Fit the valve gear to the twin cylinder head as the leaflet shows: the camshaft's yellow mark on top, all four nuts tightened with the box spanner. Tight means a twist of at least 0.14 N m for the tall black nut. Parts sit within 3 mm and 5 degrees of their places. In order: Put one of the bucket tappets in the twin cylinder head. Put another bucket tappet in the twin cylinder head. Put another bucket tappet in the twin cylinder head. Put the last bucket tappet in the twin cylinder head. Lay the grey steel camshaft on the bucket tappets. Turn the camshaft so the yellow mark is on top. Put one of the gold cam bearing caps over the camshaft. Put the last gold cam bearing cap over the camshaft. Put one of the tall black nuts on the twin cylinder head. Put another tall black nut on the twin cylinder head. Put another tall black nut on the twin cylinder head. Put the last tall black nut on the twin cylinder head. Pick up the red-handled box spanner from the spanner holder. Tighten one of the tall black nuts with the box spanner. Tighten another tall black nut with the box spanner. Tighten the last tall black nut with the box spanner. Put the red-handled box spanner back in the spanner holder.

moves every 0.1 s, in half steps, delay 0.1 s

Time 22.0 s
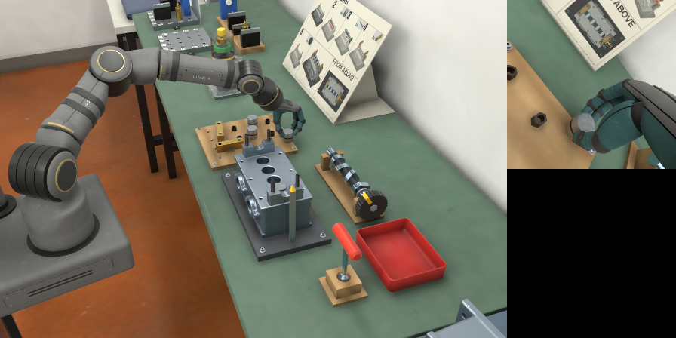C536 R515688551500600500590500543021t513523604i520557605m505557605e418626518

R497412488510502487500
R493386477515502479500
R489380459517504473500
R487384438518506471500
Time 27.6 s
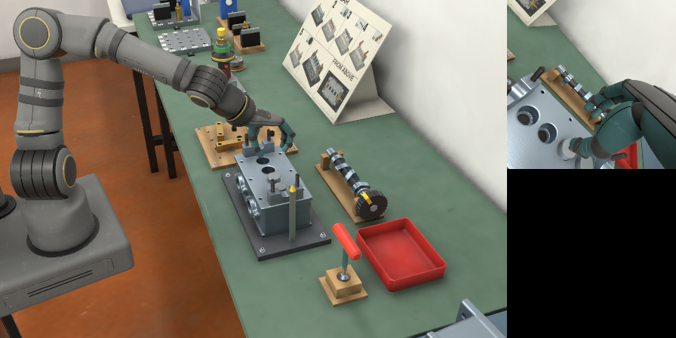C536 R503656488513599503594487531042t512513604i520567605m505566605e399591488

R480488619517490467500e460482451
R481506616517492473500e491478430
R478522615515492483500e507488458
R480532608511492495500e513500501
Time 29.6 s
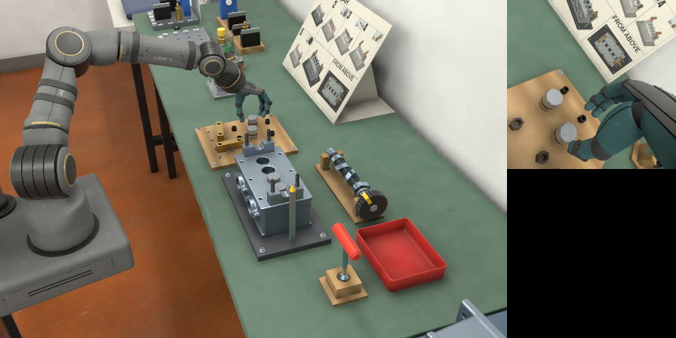C536 R492678557500600499589500546044t512511604i520568605m505568605e398614517

R499542498502500499500t500503500
R501556497t501512499i499495500m500495499
R501552497t500501500i500499500m500499500
R501534497t501509499i500495499m500495499
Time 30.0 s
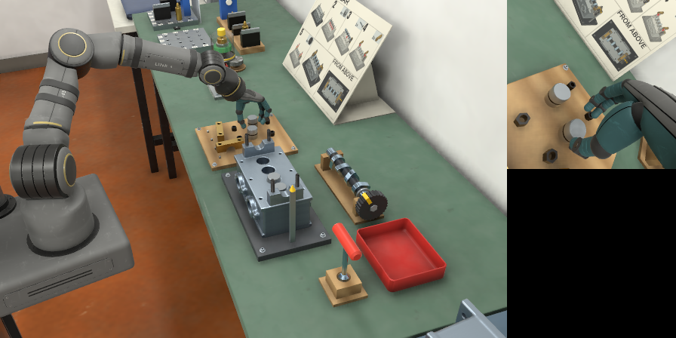C536 R492685557500600500589500546036t513517604i520565605m505565605e399615518

Rt500497501i500499500m500499501
hold
hold
Ri500501500
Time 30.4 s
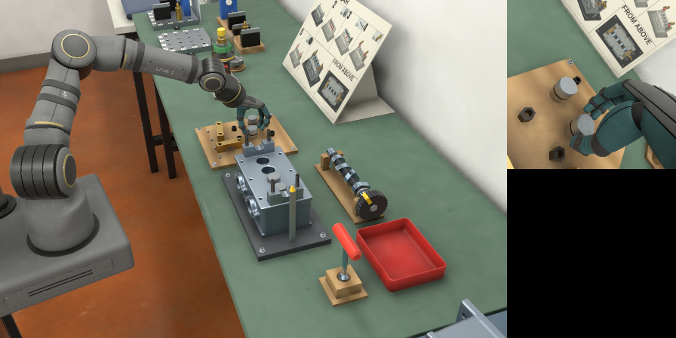C536 R492688557500600500589500546036t513516605i520564605m505564606e400616518

hold
Rt500506500i500495500m500494500
Ri500495500
Rt500506499m500494499
Rt500506500i500495500m500494500
Ri500495500m500494500
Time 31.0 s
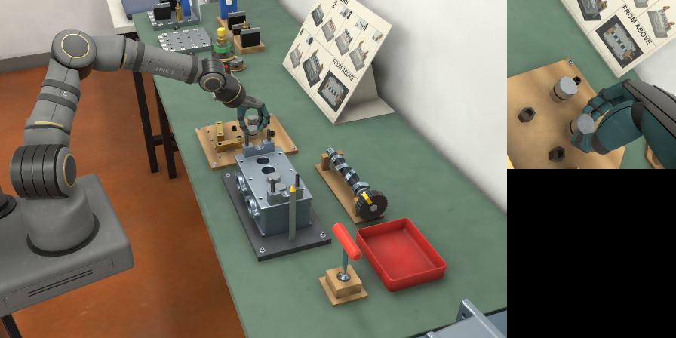C536 R492688557500600500589500546026t513520605i520559605m505558606e400616518

Rt500499500i500495500m501500500
Rt500504499i500499500m500498499
R501500497t501511497i500497499m500496498
Rt501516496i499496499m499494498
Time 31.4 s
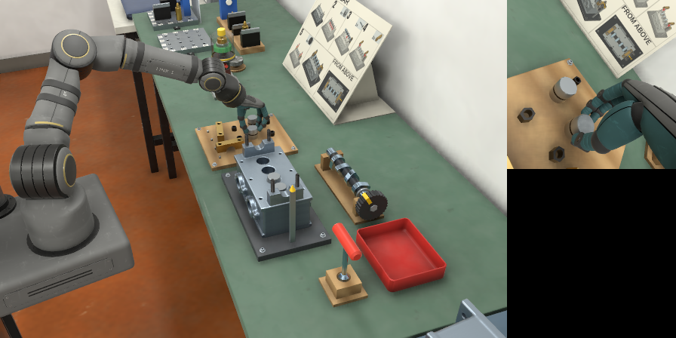C536 R492688557500600500589500546024t513520605i520556606m506557606e400616518

Rt501512497i499496499m500495498
R502480495502500499500i499495499m500493498
R502448488505500496500i499494498
R504416472511502489500t500511497
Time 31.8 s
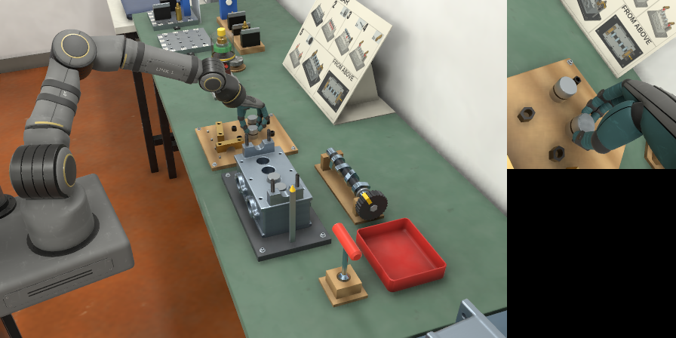C536 R492688557500600500589500546022t513523605i520557606m505556606e400615518

R505400448516504480500
R506398426520506474500t501514496m500493497
R508402410521506472500t501516496i499493499m500492497
R508420410520506474500
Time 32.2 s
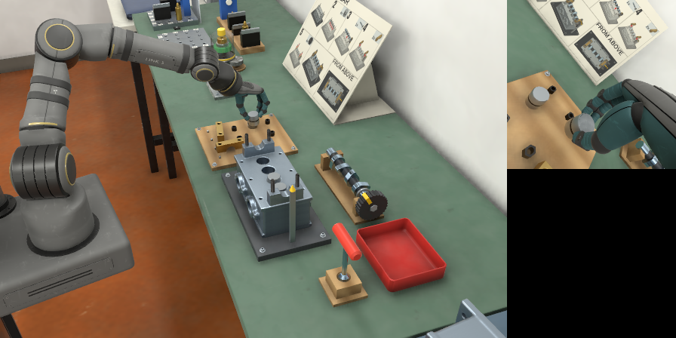C536 R493672550510599508589488544022t513522605i520557605m506556606e395605510

R507444423513506479500i499493498m499492497
R508462440509506485500t501516495
R506472452507504486500
R506482452507504491500e530466395
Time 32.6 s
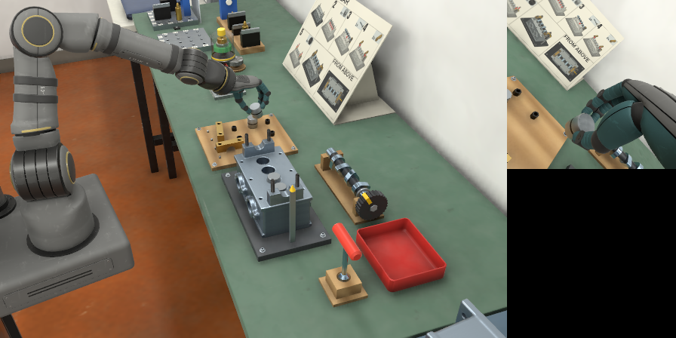C536 R495661537523596517588472539021t513523605i520556605m505556605e395592492

R507470443505506487500e527470378
R510454420503508486500
R513446412502508488500
R513460421497506497500
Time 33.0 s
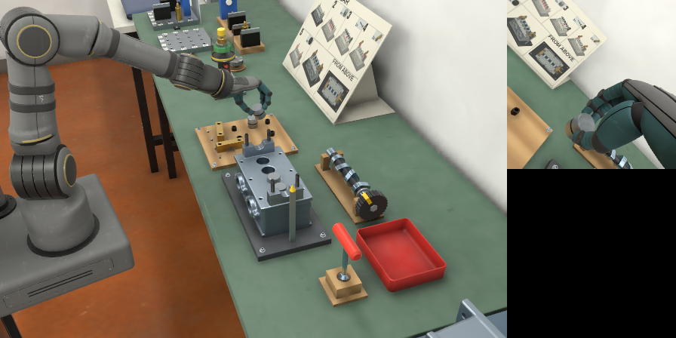C536 R496658530529594519587466536021t513523604i520557605m505556605e399587473

R511474439493506505500
R509484453491504510500
R506486456492502512500
R506488456490502513500
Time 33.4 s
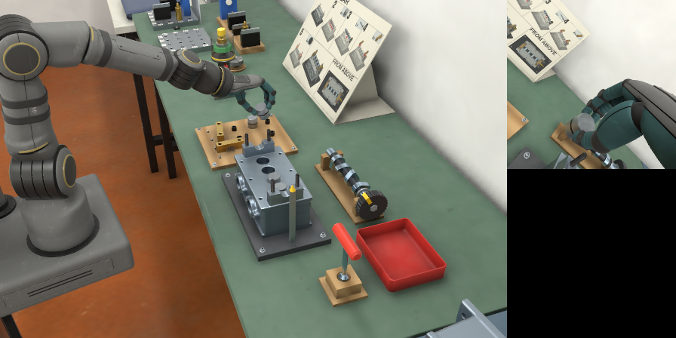C536 R498650517533593517587463533021t513523604i520557605m505556605e399586459

R511492437490504517500
R517498411486506523500e535528412
R519520395484508530500e539534417
R519550395484506535500e545534436
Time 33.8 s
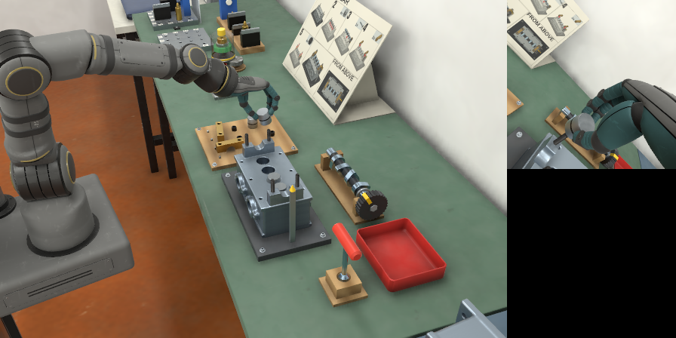C536 R499648509525596511590472533021t513523604i520557605m505556605e404589447

R515576420488506533500
R512588450491506530500
R507572475494504522500
R504542490
